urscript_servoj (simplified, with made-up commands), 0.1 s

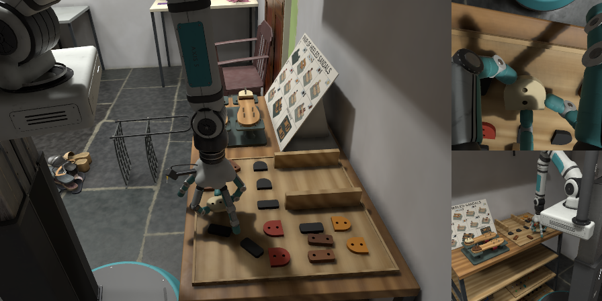R joints 20 48 127 0 5 -53, 402 -126 838, 0 0 -100, 84 55 0, 47, tips 0 -32 134, 99 -32 140, 19 25 133, -19 25 133, -96 -31 141. Torso joints 815. Base. Camera 297 -762 1442, 17 81 -56, 97 -24 -4
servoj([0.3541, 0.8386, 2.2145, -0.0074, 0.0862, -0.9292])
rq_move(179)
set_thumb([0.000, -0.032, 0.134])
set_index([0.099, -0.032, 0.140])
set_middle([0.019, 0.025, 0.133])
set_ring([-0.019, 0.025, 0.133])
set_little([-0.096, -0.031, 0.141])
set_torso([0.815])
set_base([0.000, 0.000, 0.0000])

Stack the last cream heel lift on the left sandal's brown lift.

servoj([0.2835, 0.7581, 2.2574, -0.0092, 0.1249, -0.7791])
rq_move(203)
set_thumb([0.000, -0.029, 0.132])
set_index([0.097, -0.032, 0.142])
set_middle([0.016, 0.022, 0.131])
set_ring([-0.016, 0.022, 0.131])
set_little([-0.094, -0.031, 0.142])
set_base([0.000, 0.000, 0.0001])
